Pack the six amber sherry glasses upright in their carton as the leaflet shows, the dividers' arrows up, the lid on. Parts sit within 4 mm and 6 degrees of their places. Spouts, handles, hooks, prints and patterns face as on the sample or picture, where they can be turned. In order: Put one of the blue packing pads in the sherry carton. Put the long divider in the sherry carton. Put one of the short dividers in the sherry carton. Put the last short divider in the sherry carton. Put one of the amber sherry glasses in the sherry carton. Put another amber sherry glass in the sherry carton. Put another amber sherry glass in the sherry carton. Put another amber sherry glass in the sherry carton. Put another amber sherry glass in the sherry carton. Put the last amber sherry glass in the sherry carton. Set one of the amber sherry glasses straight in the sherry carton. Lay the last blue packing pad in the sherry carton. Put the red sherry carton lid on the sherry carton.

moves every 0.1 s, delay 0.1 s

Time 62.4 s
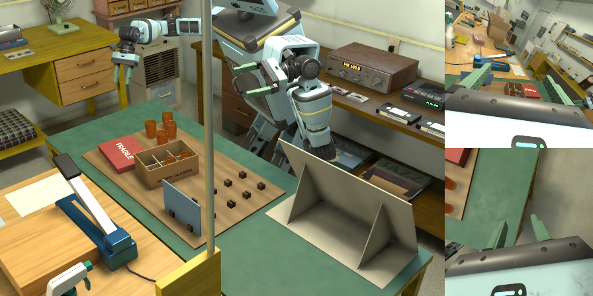C531 R384708730481587454408500539050e437673822 L507642581404511473471477593110e575712594

B501488479
B501494490
hold
hold
hold
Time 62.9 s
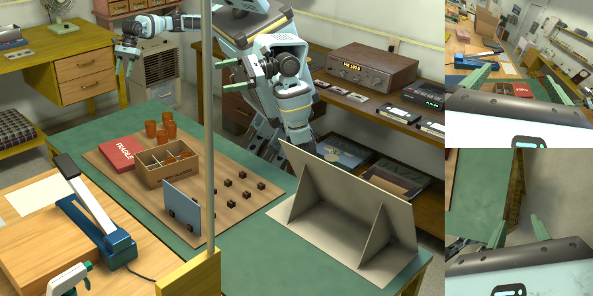C531 R383708742479587455410500543050e439673829 L497642586403511478476477594110e568712596

hold
hold
L488505502500501498460
L475512503499502496460
L464517504498502494460
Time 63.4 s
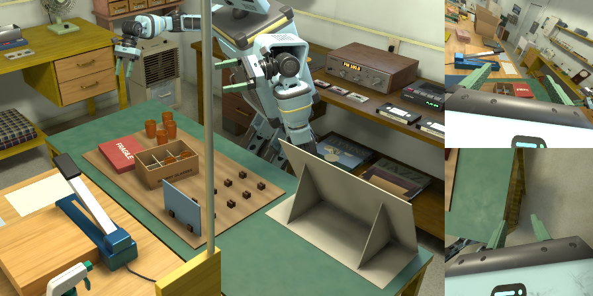C531 R383708742479587455410500543050e439673828 L494644587403513480477477595099e568711595

L457521505498503492473
L454522506499503492500
L454523507499503492500
L454524510498504491500
L456525514498504491500
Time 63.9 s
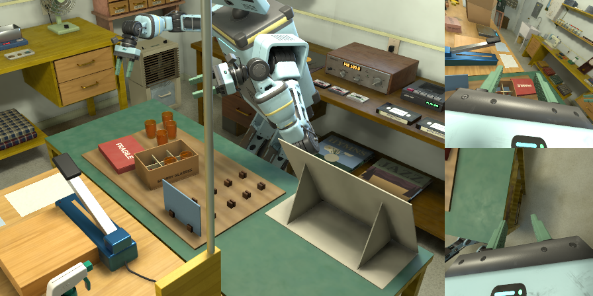C531 R383708742479587455410500543050e439673828 L470656590405527484479484596064e566702588

L460526520498503492500
L464527526498503492500
L469528532498504491500e467496495
L475528536498504491500
L481528540499503492500
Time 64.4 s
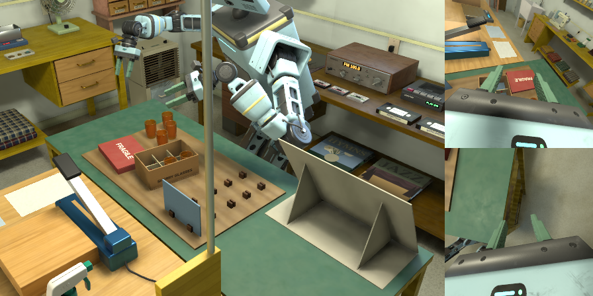C531 R383708742479587455410500543050e439673828 L450671602410542489483490598064e552697584

L485528543499503493500
L486528544498503493500
L487527543498503492500
L487527543499503492500
L487528543499503493500
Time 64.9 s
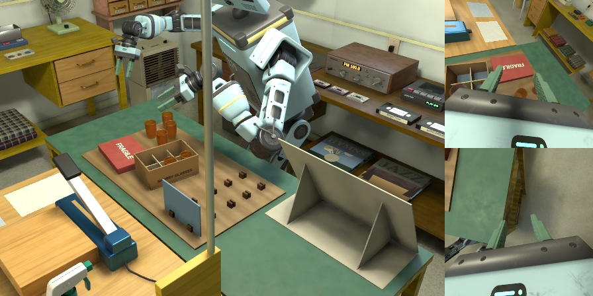C531 R383708742479587455410500543050e439673828 L442685623416554491487495599064e535703589

L487528543499503493500
L487527543499503492500
L488528542498503492500
L489528538498503493500e475505519
L492526528499503494500e484498508
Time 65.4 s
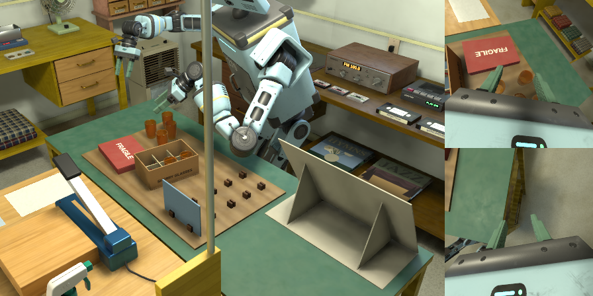C531 R383708742479587455410500543050e439673828 L434700646424565494491499600064e516710603

L495522517500502495500e493498504
L498513508
L500505502500501499500
hold
hold
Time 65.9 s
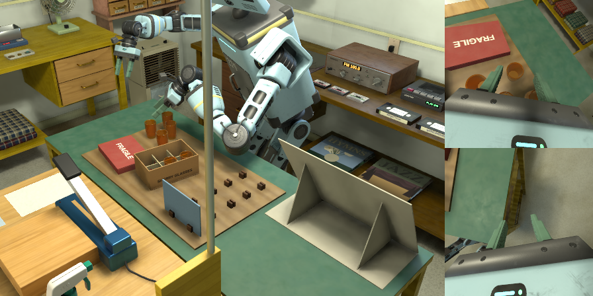C531 R383708742479587455410500543050e439673828 L431710655429570496495501600064e512710605

hold
hold
L495508499
L491517497500499500500
L490521496
L491520497
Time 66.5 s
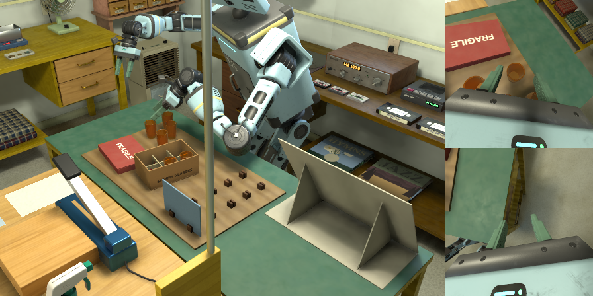C531 R383708742479587455410500543050e439673829 L429713654429570496494501600064e513711606

L493518499
L495515500
L498509500
L499504500
hold
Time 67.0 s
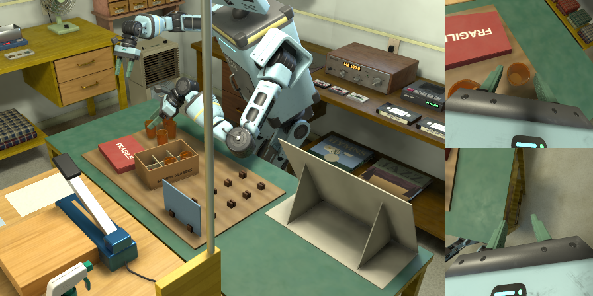C531 R383708742479587455410500543050e439673829 L426722653429570495494501600064e516714607

L500500500
L500500500500500499475
hold
L500499500
hold
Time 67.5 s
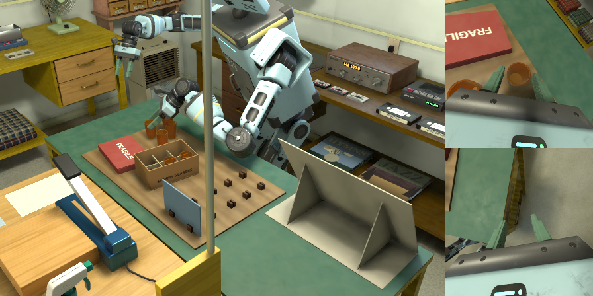C531 R383708742479587455410500543050e439673829 L426723653430571495494501600046e515714607

hold
hold
L500500500500500501492
hold
hold
hold
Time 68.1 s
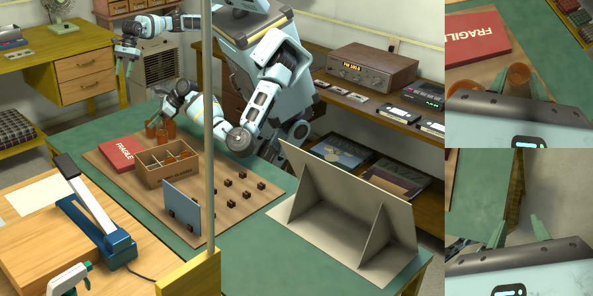C531 R383708742479587455410500543050e439673829 L426722653429570495494501600045e516714607

L500488500
L500475500
L500465498
L500462493
L502466480500502500500
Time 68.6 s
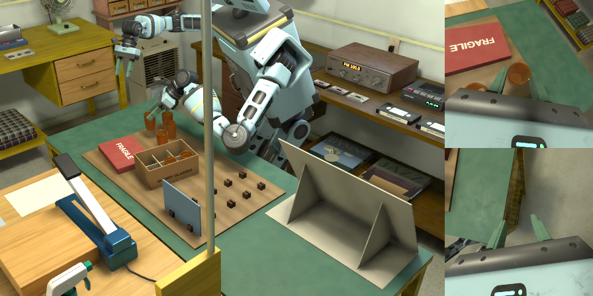C531 R383708742479587455410500543050e439673829 L426709652429570495494501600045e510709606

L503475466500504500500
L504484457500505500500
L504489453500506500500
L504492452500506500500
L504492451500505500500
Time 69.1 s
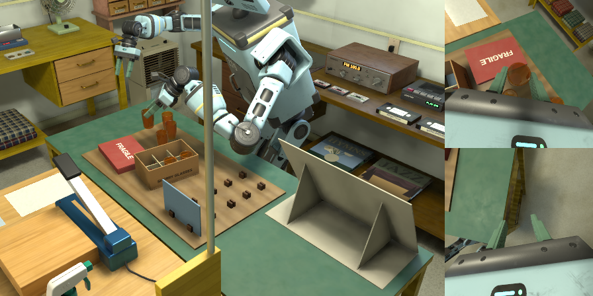C531 R383708742479587455410500543050e439673829 L428700632429571502503501600045e519702595

L504492451500505500500
L505492452500505500500
L505494453500505500500
L504495454500505500500
L504499456500505501500
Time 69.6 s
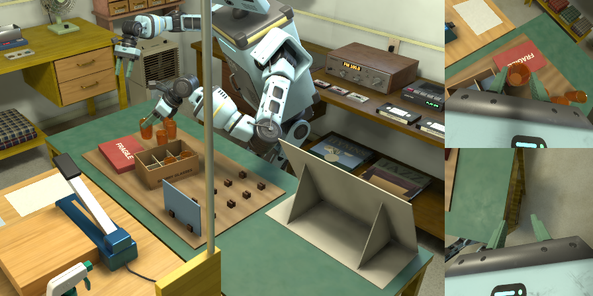C531 R383708742479587455410500543050e439673829 L431696606430571509513500599045e534694585

L504503459499504501500
L503507467499504500500
L502509476500503500500
L501507487
hold
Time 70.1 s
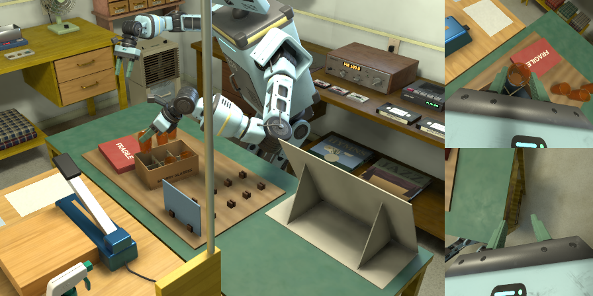C531 R383708742479587455410500543050e439673829 L433699587430570514520500598045e542691582

hold
hold
L500507500
L500515500500500499500
L500523500
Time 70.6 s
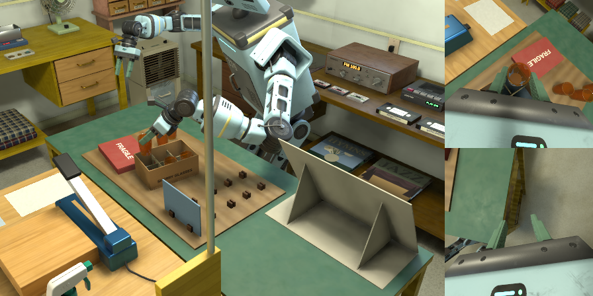C531 R383708742479587455410500543050e439673829 L433702587431571514520501598045e543692582

L500525500
L501526500
L500523500
L500519500
L500516500
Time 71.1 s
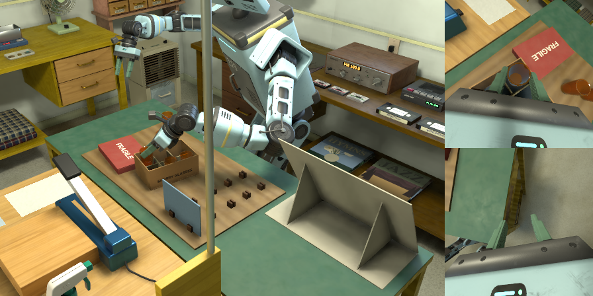C531 R383708742479587455410500543050e439673829 L433714587431571514520501598045e545696584

L500514500
L500513501
L500508501
hold
hold
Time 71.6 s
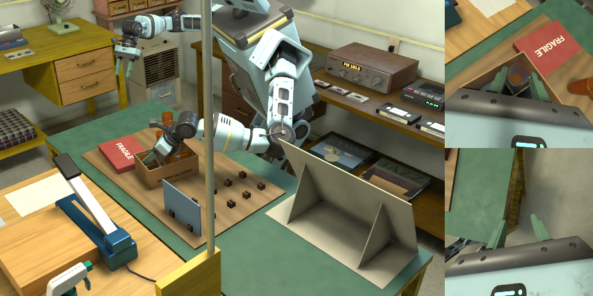C531 R383708742479587455410500543050e439673829 L433720588431571514520501598045e546698585

hold
L500500500500500500510
L500500500500500500505
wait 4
L500489500
L500477501500501500500
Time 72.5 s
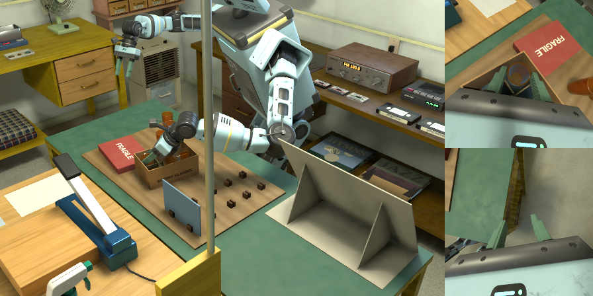C531 R383708742479587455410500543050e439673829 L433720588431571514520501598050e546698585

L502469507500504501500
L504471514500508500515
L507480522500512500500
L509491530500515500500
L510496533500517500500
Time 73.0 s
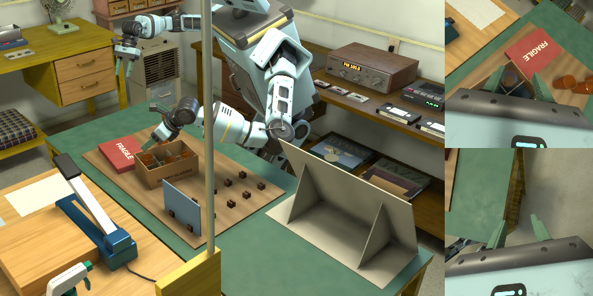C531 R383708742479587455410500543050e439673829 L436707595433571523533501594065e545694583

L510496533500517500500
L509496533501517500500
L510498533501517500500
L509500532500517500500
L508502531500518500500
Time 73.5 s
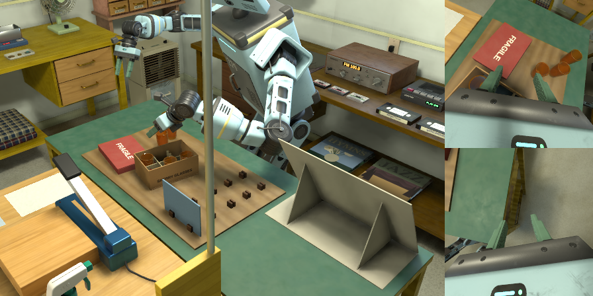C531 R383708742479587455410500543050e439673828 L441705614444571543562500579065e542695584

L507505530500518500500
L505509528500516500500
L504511523500513499500
L502510516500510499500
L501507508500506500500
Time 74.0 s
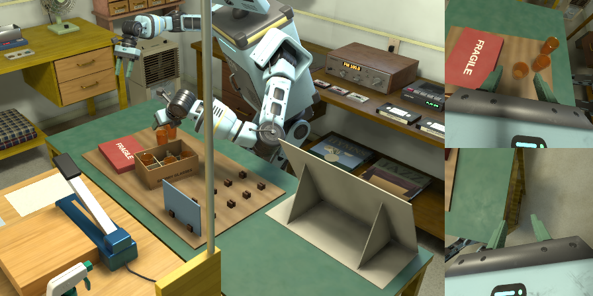C531 R383708742479587455410500543050e439673828 L443709627458571556581500559065e537698586

hold
L500500500
hold
L499501501
L497508504
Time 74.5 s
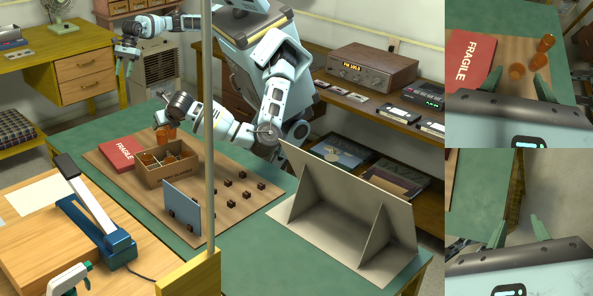C531 R383708742479587455410500543050e439673828 L443711630461571559584500555065e535699587

L495515508
L494519509
L495519508
L496517506
L498514504
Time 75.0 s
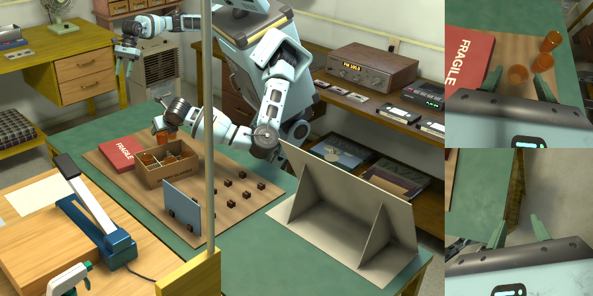C531 R383708742479587455410500543050e439673829 L440720634461571559584500555065e534703590

L499509502
L499504501
hold
hold
L500500499500499500475
hold
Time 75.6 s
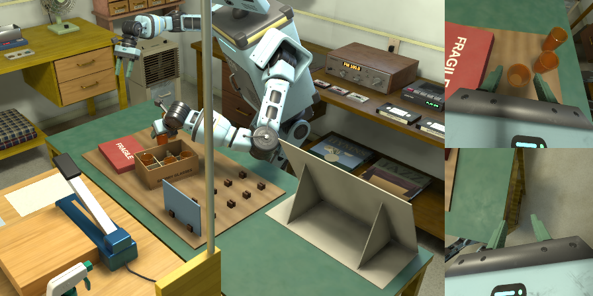C531 R383708742479587455410500543050e439673829 L440722634461571559584500555065e534704590

hold
hold
hold
hold
L500500501500500500492
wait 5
L500487500
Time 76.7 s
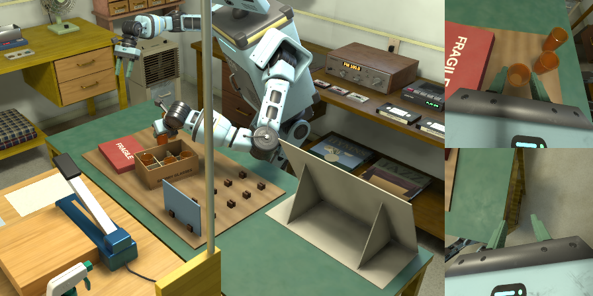C531 R383708742479587455410500543050e439673829 L440722634461571558583500555045e535704590

L500473499
L500462496500499500500
L501459491500497500500
L503463477500491500500
L504472462500486500500
